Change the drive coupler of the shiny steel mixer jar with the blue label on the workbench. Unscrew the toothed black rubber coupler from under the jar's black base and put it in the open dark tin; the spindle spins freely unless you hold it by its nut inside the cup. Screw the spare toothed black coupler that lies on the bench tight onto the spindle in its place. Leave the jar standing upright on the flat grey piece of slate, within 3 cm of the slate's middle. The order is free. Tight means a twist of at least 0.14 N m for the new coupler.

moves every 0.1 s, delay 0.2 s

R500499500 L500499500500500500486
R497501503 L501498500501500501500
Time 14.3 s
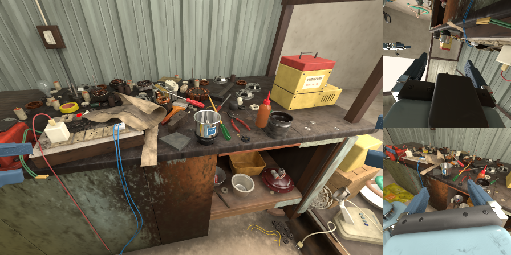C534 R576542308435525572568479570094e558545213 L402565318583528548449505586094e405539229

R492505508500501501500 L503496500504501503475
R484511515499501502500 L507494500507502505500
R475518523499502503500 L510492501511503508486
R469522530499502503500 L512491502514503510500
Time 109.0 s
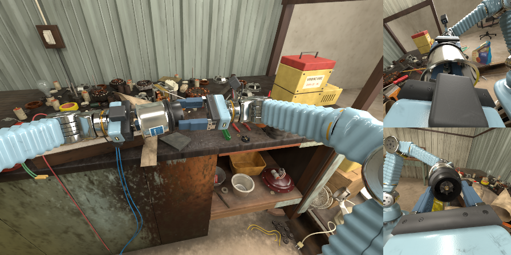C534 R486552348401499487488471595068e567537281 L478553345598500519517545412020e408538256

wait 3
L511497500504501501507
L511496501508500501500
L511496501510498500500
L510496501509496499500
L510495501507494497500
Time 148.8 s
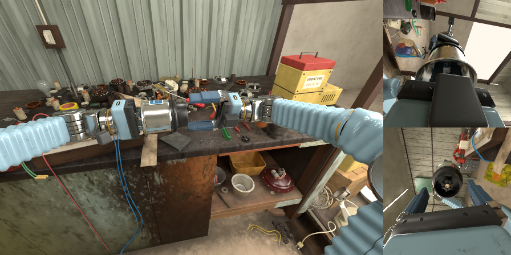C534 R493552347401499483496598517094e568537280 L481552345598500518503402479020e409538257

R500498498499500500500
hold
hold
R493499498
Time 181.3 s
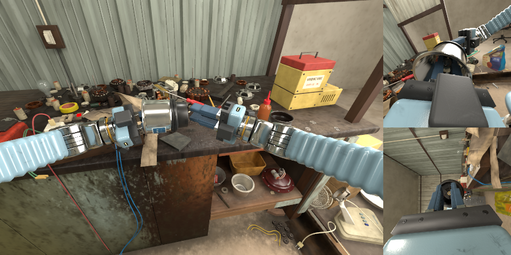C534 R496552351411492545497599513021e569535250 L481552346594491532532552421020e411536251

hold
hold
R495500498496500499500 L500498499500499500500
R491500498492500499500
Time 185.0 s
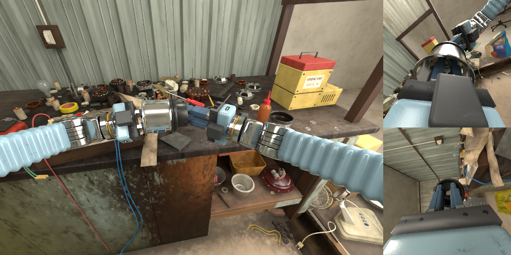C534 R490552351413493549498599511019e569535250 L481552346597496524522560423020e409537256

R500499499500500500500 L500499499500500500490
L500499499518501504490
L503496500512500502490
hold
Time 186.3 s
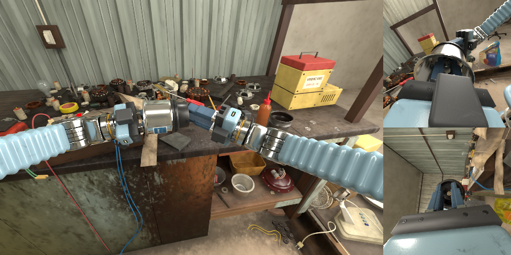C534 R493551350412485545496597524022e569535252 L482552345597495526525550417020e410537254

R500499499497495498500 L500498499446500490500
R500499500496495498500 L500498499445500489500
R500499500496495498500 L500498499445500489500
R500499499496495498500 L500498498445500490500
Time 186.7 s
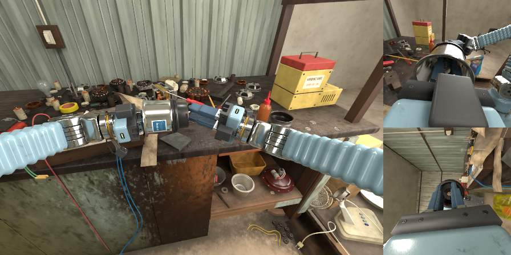C534 R495551351409489539497598520022e569535254 L481552345596501527527491404020e411536252

R499498499496494498500 L500498499444500490500
R499498499497495499500 L500498499444500489500
R500499500498497500500 L500498499445500489500
R500499499 L500498499444500489500
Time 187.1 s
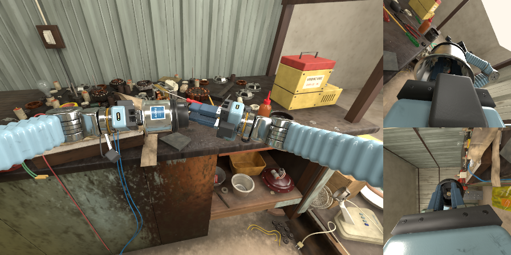C534 R495551351406493534498599514022e569534256 L481552345597507525522428434020e411536253

L500498499444500489500
L500498498445500489500
L500498498444500489500
L500498499444500490500
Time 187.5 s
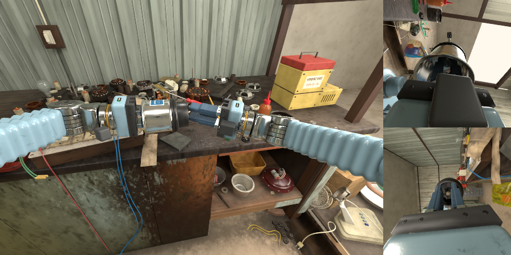C534 R494552351405494531498599512022e569534257 L481552345598510517507401516020e410537257

L500498499444500490500
L500498499444500489500
L500498499444500489500
L500497499449500490500
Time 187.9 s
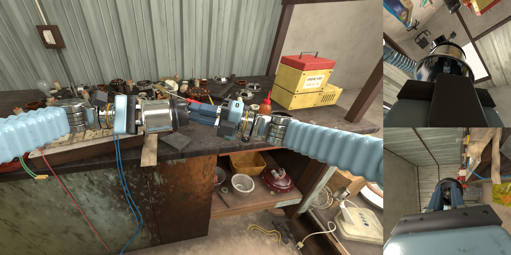C534 R494552351405494531498599512022e569534257 L481552345599507510495443582020e410538261

L500498499467500494500
L500498499487500497500
hold
hold
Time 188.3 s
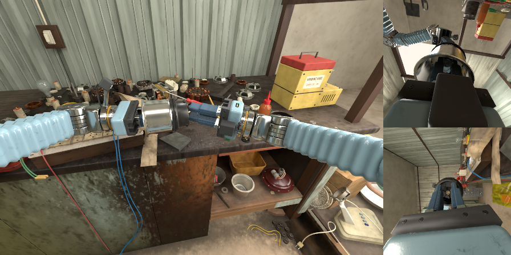C534 R494552351405494531498599512022e569534257 L481552345600501508492499600020e410539262

hold
hold
hold
L500497498
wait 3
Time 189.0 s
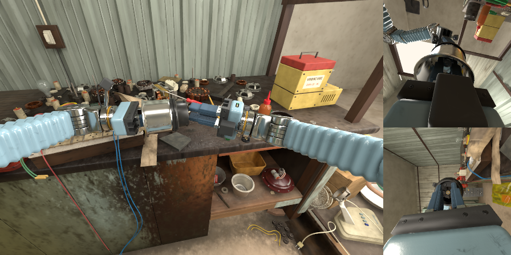C534 R494552351405494531498599512022e569534257 L481552345600500508492500600020e410538262

R496498498500499499500
R491497497500498499500 L500499499500501500500
R490497497
R492499498
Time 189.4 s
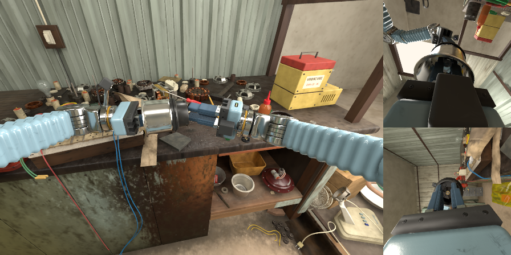C534 R493551350405494530498599512022e569534257 L481552345600501508492500600020e410538262

R494499498 L500498499
R495499498
R494498498 L503498499500501500500
R493498497 L506498500500502500500
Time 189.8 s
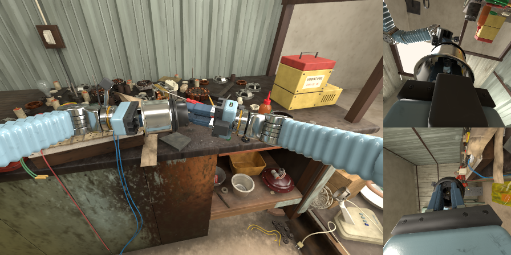C534 R490551350405495530498599512022e569534258 L481552345600501507493500600020e410539263

R491498496 L508497499500504500500
R489498496 L510497499501505500500
R487498495 L512497499501506500500
R486499495 L515497498500506499500
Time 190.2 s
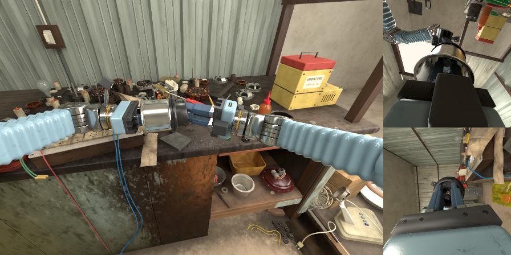C534 R490551350405494531498599512022e569534258 L481552345600501504496500600020e410539265

R484498494 L516497498500506499500
R482498493 L518497497500506500500
hold
R481498493501496500500
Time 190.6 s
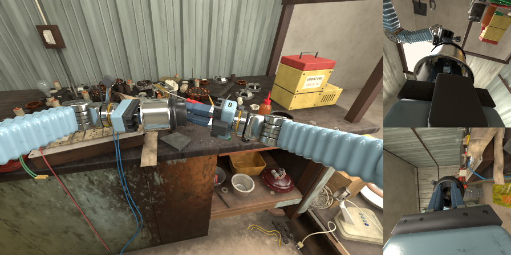C534 R490551351406494533498599512022e569534257 L481552346600501499501500600020e409540268

hold
hold
R482498494506496500500 L518496496497502499500
R482497493511496501500 L518496496493502498500
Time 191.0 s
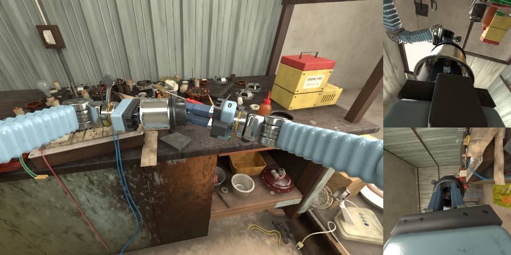C534 R490551350406494533498599512022e569534257 L481552346600501498502500600020e409541269

R482497493514496501500 L518496496491503498500
R482497494514496501500 L518497496491504498500
R482497494510496501500 L518497496493503498500
hold
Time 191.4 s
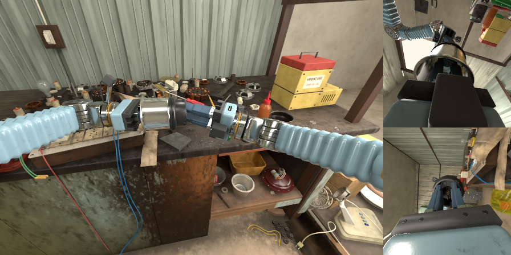C534 R490551350406487532496596526023e569534259 L481551346600499499501508600020e409541269

hold
L518497496497503499500
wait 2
R483497494508496501500 L518497495495504498500
R483496494512496501500 L518497495492505497500
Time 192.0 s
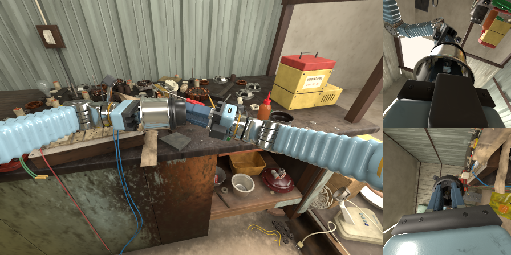C534 R490551350406486531496596528023e569534259 L481551346600499499501510599020e409541269

L518497496
hold
L518497495496504499500
R482497493504495500500
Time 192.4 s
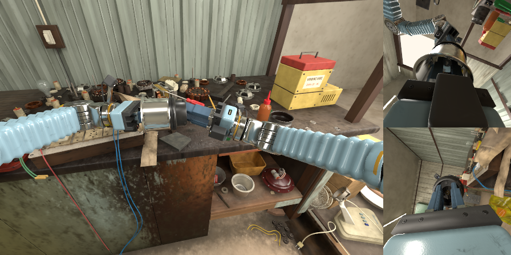C534 R490551350406483531495593535022e569534260 L480551346600497498503514599021e409541269

hold
hold
R482496493510495501500 L518497496493504498500
R482496493514495502500 L518497496490504498500
R482496493512495501500 L518497496491503498500
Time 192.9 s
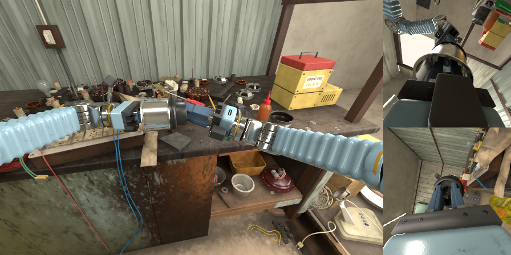C534 R490551350406483531495593536022e569534260 L480551346600497498503515599021e409541269

hold
hold
hold
R483496493510496500500 L518498497493504499500
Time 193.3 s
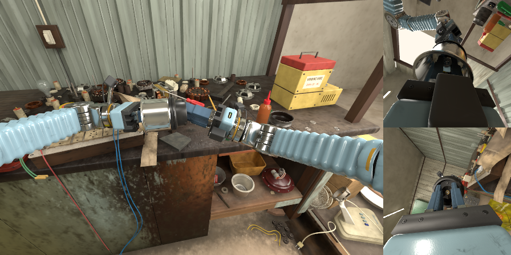C534 R490551350407478529493589545023e569534262 L480551346600495498503521598021e409541269

R483495493515496501500 L518498497490504498500
R482495493513495501500 L518498496491504499500
L518499495
hold
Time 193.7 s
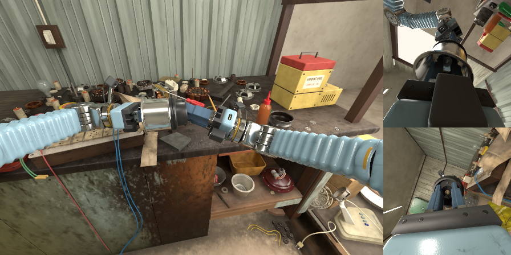C534 R490551350407475527493584553024e569535265 L480550347600493498504527596020e409541270

hold
hold
R483496495495497499500 L518501494504503501500
R483497495488497497500 L518503494508504502500
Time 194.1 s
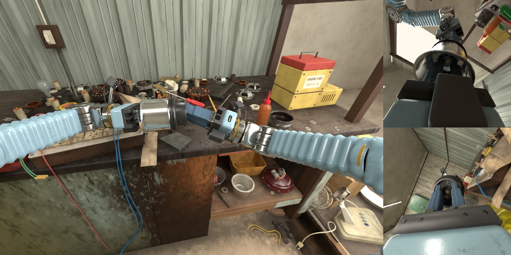C534 R490551350407474525491583555024e569535265 L480550347600493498504529595020e409541270

R483496495490497498500 L518503493507504502500
hold
hold
L519500493502505502500
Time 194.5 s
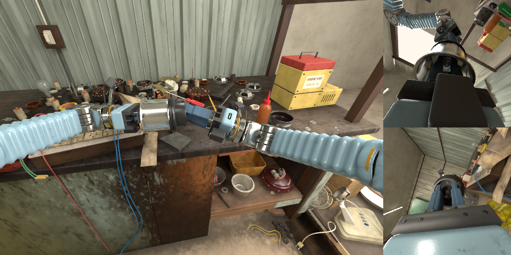C534 R490551350406479528494589546024e569534262 L480551347600493498503524597021e409541270

L519500493
hold
hold
R483496496493496499500 L518502493505505503500
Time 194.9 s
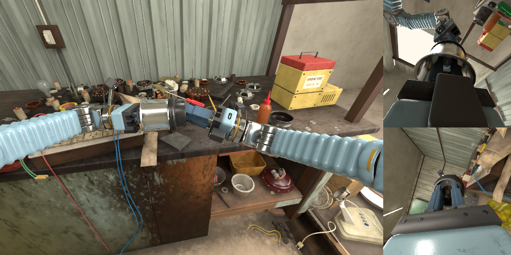C534 R490551350406479528494589546023e569534262 L480551347600493499503523597021e409541270

R483496496488496498500 L518503492509505503500
R483496496490496499500 L519502492508505503500
hold
hold
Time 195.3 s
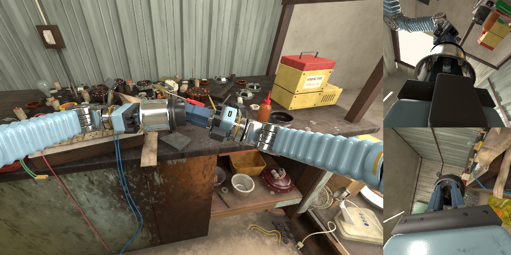C534 R490551350406484530496593537023e569534260 L480552347600495499502517599023e409541269

hold
hold
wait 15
R483496496493496500500 L519501492506506502500
R483496497488496499500 L519502492509506503500
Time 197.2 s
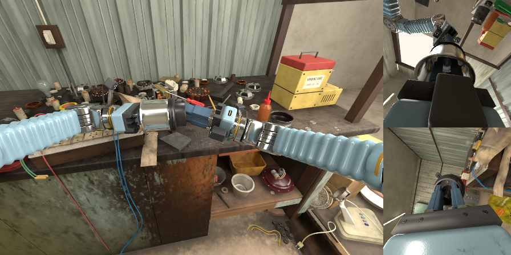C534 R490551350406484530496593536023e569534260 L480552347600496499502516599022e409541269

R482496496490496499500
L519499492504506502500
R483497496
hold
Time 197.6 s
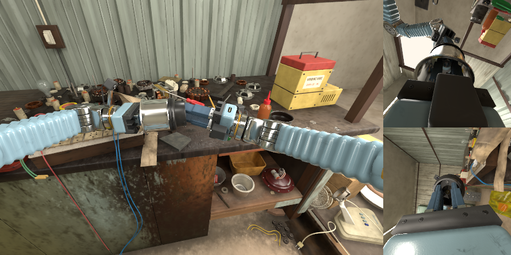C534 R490551350406489532497597526023e569534258 L480553347600497499502510599023e409541270

hold
hold
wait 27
R485497497495496499500 L517499492504506502500
R487498498490496499500 L515500492507506503500
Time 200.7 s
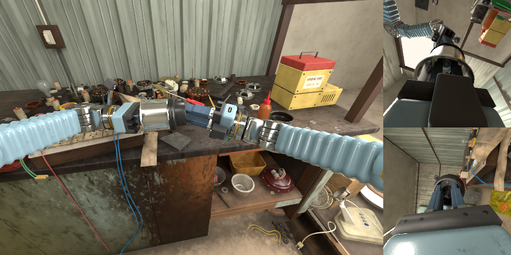C534 R490551350406489532497597525023e569534258 L480553347600497499502509600023e409541270

R488498498488496499500 L513499492509505503500
R491499499488497498500 L511499494509502503490
R491499498492497499500 L511498494507502502490
R491499498495498500500 L511498494504503501490
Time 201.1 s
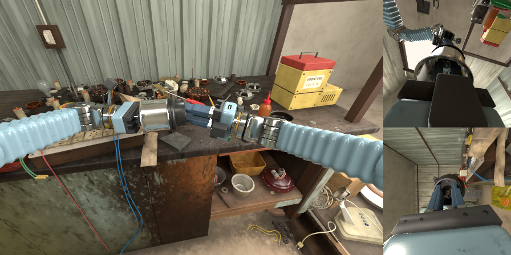C534 R490551350405494531498599514023e569534257 L480554346600500497503501600021e409541269

L510498495
hold
R491499499
hold
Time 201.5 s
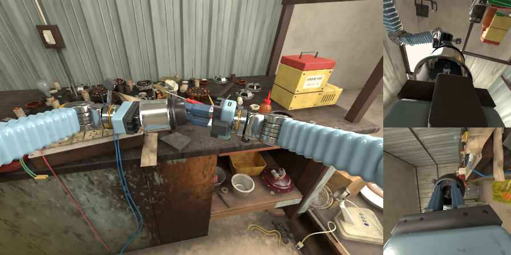C534 R490551349405496530499600509023e569534257 L480554346600501498502498600020e409541269

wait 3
R490499498500499500500 L513496495501503500500
R488498498502499500500 L514495496500503500500
R485498498505499501500 L516494496498503499500
R483499497508499501500 L518494495495503499500
R483499496511498501500 L518494494492503499500
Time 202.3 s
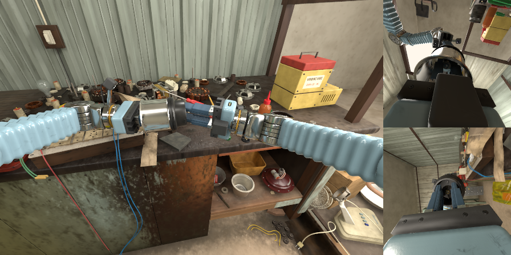C534 R490551350405495531498599510023e569534257 L481553346600501497503498600020e409541269

R484498495512498501500 L518494494491503499500
R484499496509498500500 L518495495493503499500
hold
R483499496503497498500 L518497494
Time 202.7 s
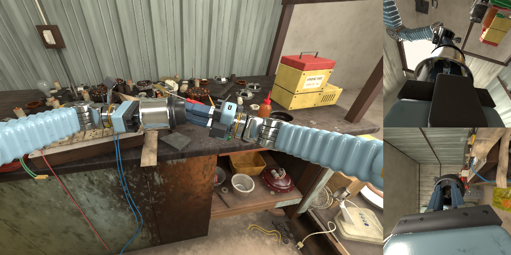C534 R490551350406488531495597522023e569534259 L481552346600499498502505600021e409541269

hold
hold
R484498496508497499500 L518495494494504500500
R484498496513497500500 L518494494491504499500
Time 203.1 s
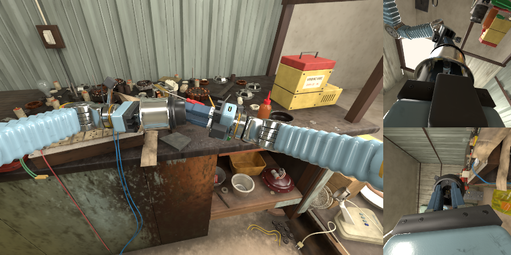C534 R490551350406487531495597524023e569534259 L481552346600498498502507600021e409541269

R484498496511497500500 L518494495
hold
L518496494
R483499495
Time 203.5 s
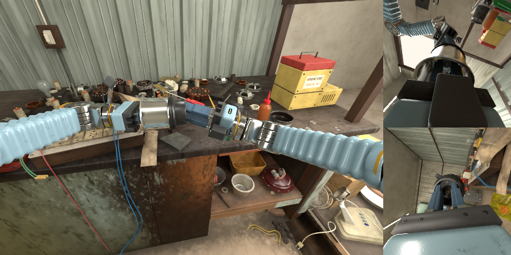C534 R490550350406483529493594532023e569534260 L481552347600497498502512599021e409541269

hold
hold
R483498496507498499500 L518495495494503499500
R483498495511498499500 L518494495492503499500
R483498495510497499500 L518494495
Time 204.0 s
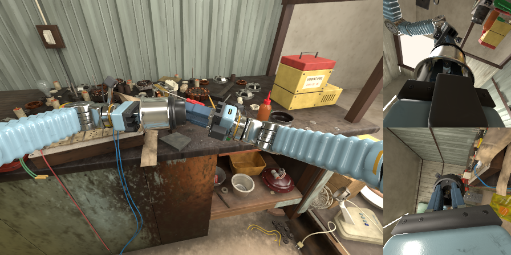C534 R490550350406483529493594533023e569534261 L481552346600497498502513599021e409541269

L518495495494503499500
hold
R484499495
hold
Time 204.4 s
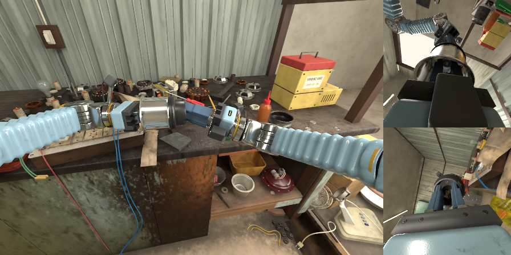C534 R490550350406480528492592539023e569534262 L481551347600497498503517599021e409541270

R484499495506498498500 L518495495495503499500
R483498495509498499500 L518494496494503499500
R483498495510498499500 L518494496493503498500
R483499495
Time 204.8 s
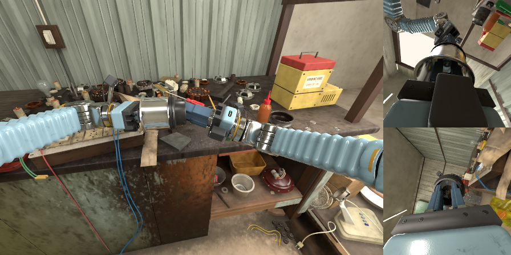C534 R490550350407478528491590542023e569534262 L481550347600496498503519598022e409541270

hold
hold
L518497494
hold
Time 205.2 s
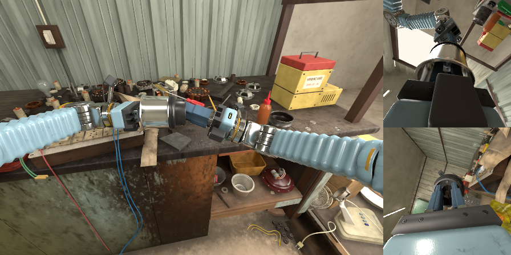C534 R490550350407477528491589545024e569535263 L480550347600495498503522597021e409541270

R483498495502501500500 L519499494498500501500
R484498495502505503500 L519502493498497502500
R485497495503506503500 L520502493498495502500
R484496497504505503500 L519502495497496502500
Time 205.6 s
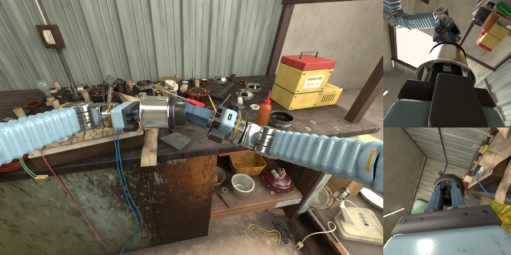C535 R490551349409474532491588546024e569534261 L481551346600496502499523597022e409540267

R484496497507502502500 L519502496495498501500
R484495496509500501500 L518501496493501501500
R483495496511498500500 L518501495492502501500
R483494495511498500500 L518500495493503501500
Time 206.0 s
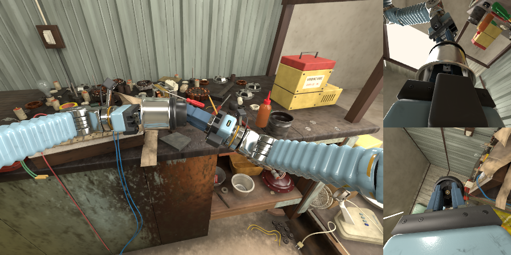C534 R490551349412468536491585552024e569534261 L481551346600495508494528596021e410539264

R484494495508498500500 L518500495495503501500
hold
hold
hold
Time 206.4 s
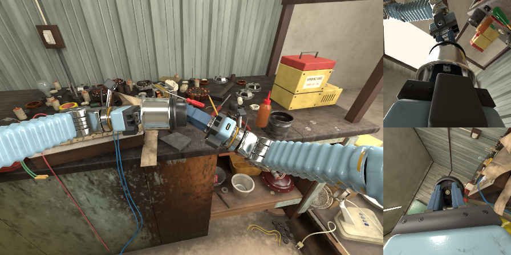C534 R490551349413464534490580559024e569535264 L481551346600495508494533594021e410539264

R483495496500494496500 L518500495500506501500
R483495497498491494500 L517501495502508500500
R482495497498489493500 L517501493504510500500
R483495496497489493500 L517501491505511500500
R484495496492492495500 L518501490507510501500
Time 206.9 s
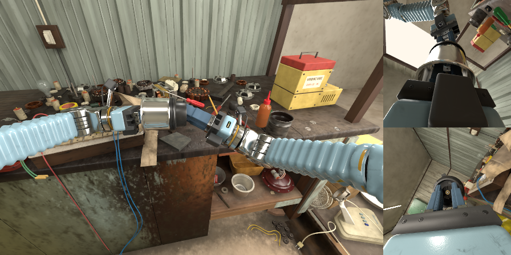C534 R490551349410468531491581558024e569535264 L481551347600494506496533594021e409540265

R485496498488495497500 L518502490509509503500
R485496498485497498500 L517503490511507504500
R486496499484497499500 L516503490512506504500
R489497499485497499500 L514502490511506503500
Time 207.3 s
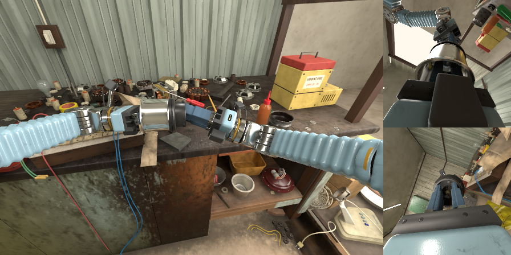C534 R490551349406479527494588547024e569534262 L480552346600494500501525597022e409541268

R491497500486498499500 L512501491510505503500
R491497500490498499500 L512500492507505503500
L512499492505505502500
hold
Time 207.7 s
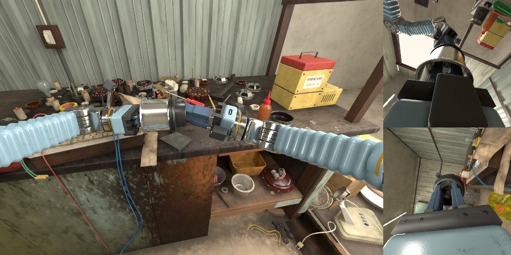C534 R490551349405487529496595530024e569534259 L480553346600497500501513599022e409541268

hold
R491497500499500501500
R491497500
hold
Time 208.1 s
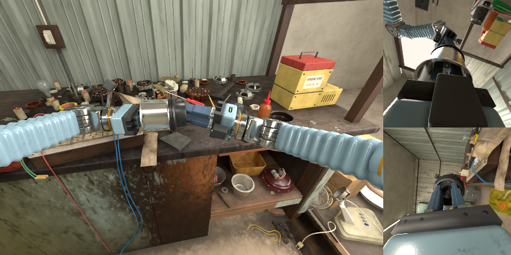C534 R490551349405488528496596528024e569534260 L480553345600498498502510599021e409541269

L511496495
R490497499499500500500 L511493495501503501500
R490498499497500500500 L511492495502503501500
R490500499495500499500 L511493495504503501500
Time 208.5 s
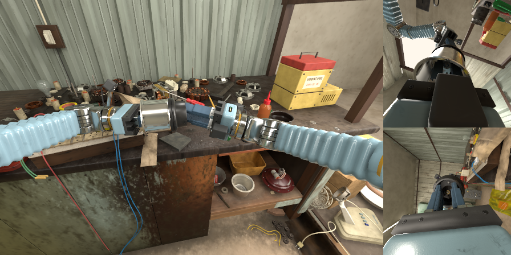C534 R490551349405488528496596527024e569534260 L480553345600498498502510599021e409541269

R490501499493499498500 L512495495506503500500
R490501499492499497500 L512495494507503500500
hold
R490501498501499499500 L511494494500503499500
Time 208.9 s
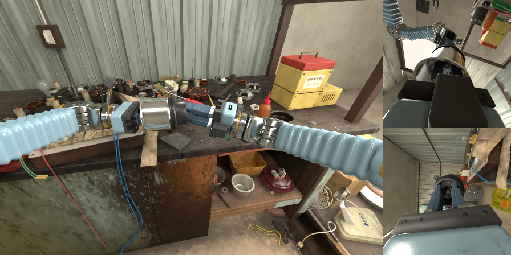C534 R490550350405489529495598520024e569534259 L480553345600500498502506600021e409541268

R490501498507499500500 L512493495497503499500
R490500498509499500500 L512493495494503498500
R489500498510499500500 L513493495493504497500
R488500497511499500500 L513493495492503497500
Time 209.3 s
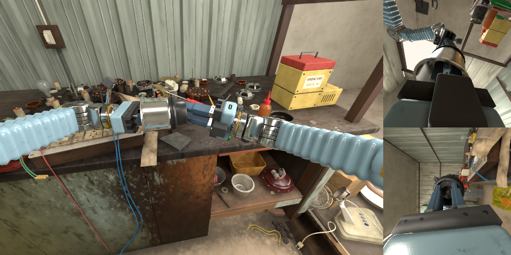C534 R490550350405488529495597523024e569534259 L480552345600501498502506600021e409541268

R488500497510499500500 L513493496493503498500
L513493495496503498500
hold
hold
